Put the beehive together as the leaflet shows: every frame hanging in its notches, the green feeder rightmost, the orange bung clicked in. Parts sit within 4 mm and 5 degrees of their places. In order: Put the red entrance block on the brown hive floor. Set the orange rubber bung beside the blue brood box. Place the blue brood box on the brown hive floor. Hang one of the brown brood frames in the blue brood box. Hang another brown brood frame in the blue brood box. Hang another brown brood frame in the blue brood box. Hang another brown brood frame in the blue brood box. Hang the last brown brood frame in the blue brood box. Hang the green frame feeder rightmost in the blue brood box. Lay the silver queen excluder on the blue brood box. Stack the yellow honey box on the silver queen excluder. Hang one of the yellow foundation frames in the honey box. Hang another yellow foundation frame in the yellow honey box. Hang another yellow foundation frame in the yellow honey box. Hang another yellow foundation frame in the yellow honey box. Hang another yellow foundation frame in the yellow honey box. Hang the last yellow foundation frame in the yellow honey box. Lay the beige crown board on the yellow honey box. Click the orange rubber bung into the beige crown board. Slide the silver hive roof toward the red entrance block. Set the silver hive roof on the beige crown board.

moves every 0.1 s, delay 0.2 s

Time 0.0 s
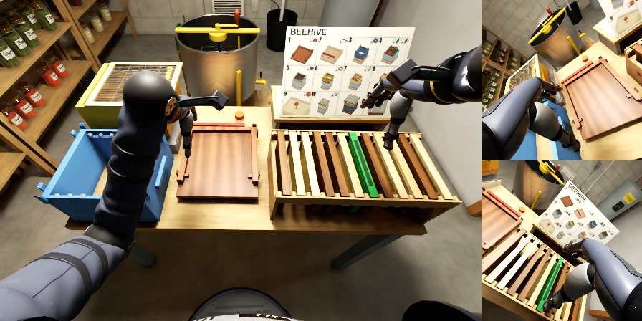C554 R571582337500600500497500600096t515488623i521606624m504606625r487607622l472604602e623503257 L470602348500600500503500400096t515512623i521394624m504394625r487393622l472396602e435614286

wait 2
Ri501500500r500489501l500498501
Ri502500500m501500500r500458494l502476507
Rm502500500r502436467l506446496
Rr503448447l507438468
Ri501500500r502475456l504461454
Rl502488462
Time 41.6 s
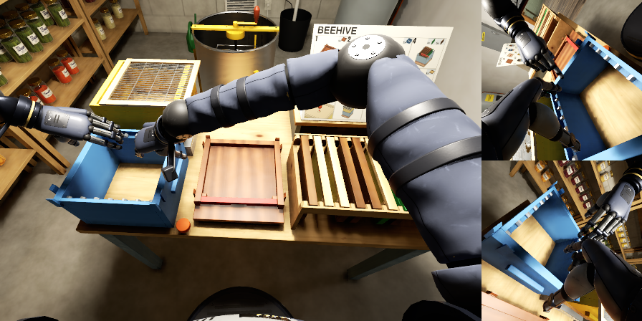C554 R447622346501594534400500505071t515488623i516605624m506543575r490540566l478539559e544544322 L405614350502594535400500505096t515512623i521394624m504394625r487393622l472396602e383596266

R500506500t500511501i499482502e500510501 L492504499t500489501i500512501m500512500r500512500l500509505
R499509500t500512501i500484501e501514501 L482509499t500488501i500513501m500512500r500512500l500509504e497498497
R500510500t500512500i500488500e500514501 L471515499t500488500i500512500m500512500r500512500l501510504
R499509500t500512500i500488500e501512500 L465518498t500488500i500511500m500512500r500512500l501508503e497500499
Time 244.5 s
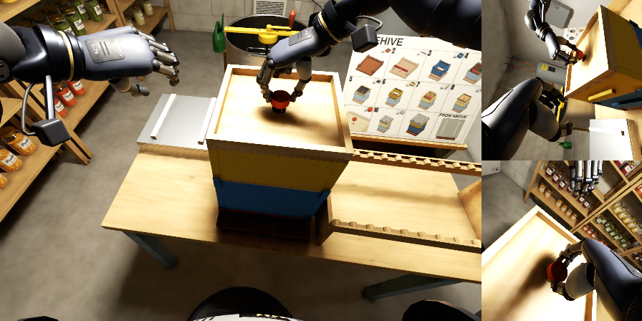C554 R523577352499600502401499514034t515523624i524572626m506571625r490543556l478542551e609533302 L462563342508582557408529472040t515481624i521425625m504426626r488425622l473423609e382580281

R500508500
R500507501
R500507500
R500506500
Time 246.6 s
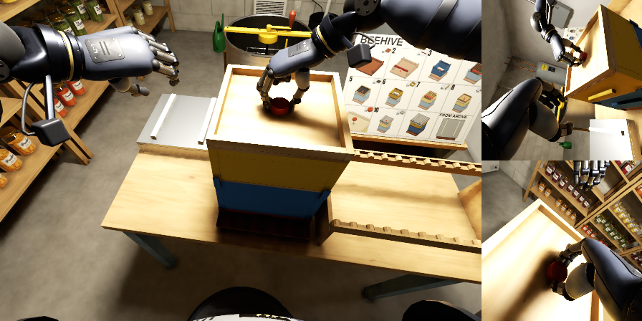C554 R523582353499600503401498514034t515523624i524572625m505571625r490543556l478542551e610535302 L462563342508582557408528472040t515481624i521425625m504426626r488425622l473423609e382580281

Rt501508499i499495499m500497499 L501523513
Rt500499500i500501500m500501500 L501532518502501500500
R500496500t500498500i500502500m499502500 L501540523503501500500
R500493500t500498500i500503500m500503500 L501545527503501501500
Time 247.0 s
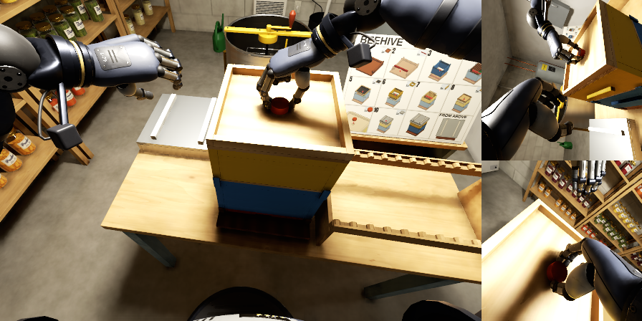C554 R523582353499600503401498514035t515522624i524572626m506571625r490543556l478542551e610535302 L463569346508581558408529472040t515481624i521425625m504426626r488425622l473423609e383583280

R500488497501500500500t500497500i500504500m500504500 L501548528503501501500
R500485494502500500500t500496500r500499502l500499501 L501549528503501500500
R502482487504500499500t500497500i500501500 L501548528503501500500
R503481478506500498500t500499500m501500500r500499505l500499504 L502548528504501501500
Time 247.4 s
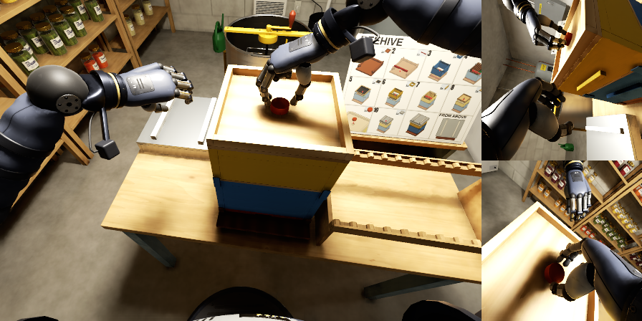C554 R523579352498600504401498514041t515519624i524575626m505574625r490543556l478542551e610534302 L463588357508579561408529475040t515481624i521425625m504426626r488425622l473423609e386592276

R504482468510500498500m501500500r500499503l500499504 L502548527504501501500
R505484460512500498500t500501500r500499507l501499506e522488472 L501547527503501500500
R506489453514500498500e522490469 L501547527503501500500
R506493450515500497500r500499505l501499504e521494469 L502547528504501501500
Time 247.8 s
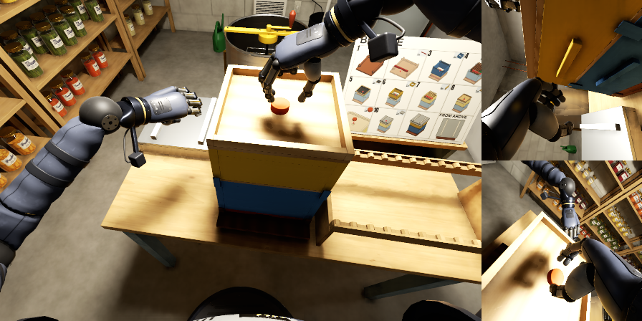C554 R524571344501599514401499514045t515516624i524577626m506576625r490541560l478540554e616530295 L464609370509576564407530478040t515481624i521425625m504426626r488425622l473423609e391600274

R505495456513500497500l500500502e518497474 L502547529504501501500
R505497465510500498500e511498480 L501546528503501500500
R503498476507500499500 L501542525503501500500
R502499484505500499500 L501535521
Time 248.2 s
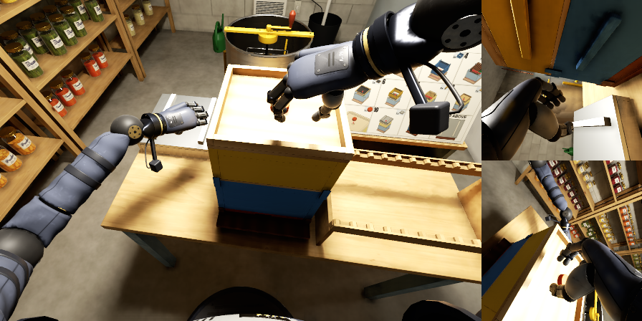C554 R527566325504594535401499514044t515517624i524577626m506576625r490540566l479539559e624526283 L465630382510573567406530481040t515481624i521425625m504426626r488425622l473423609e399605278

R501500492 L501525516502500500500
L501515510
L500507504
hold
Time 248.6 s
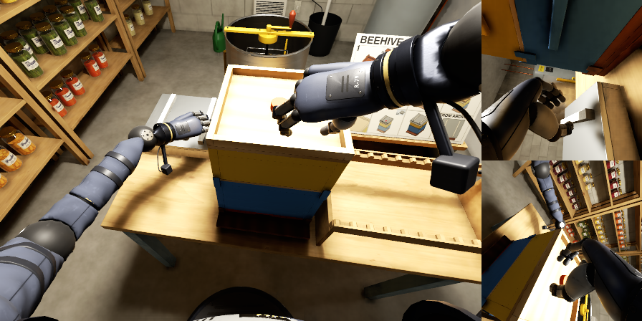C554 R528566317506590543401500514044t515517624i524577626m506576625r490540566l478539559e627526278 L465645391510571570406531483040t515481624i521425625m504426626r488425622l473423609e410608282

hold
L500500500
hold
hold
L499504500500500501500
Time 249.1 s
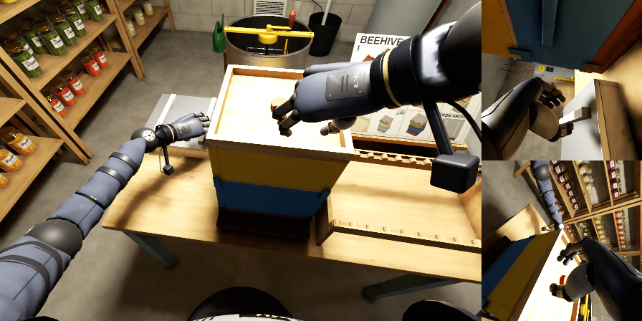C554 R528566317506590543401500514044t515517624i524577626m506576625r490540566l478539559e627526278 L465647393510571570406530483040t515481624i521425625m504426626r488425622l473423609e411609283

L499510500
L499516501500501501500
L499517501t500496501i500503501m500505500r500505500l500504500
L499513500t500495501i500504501m500506500r500506500
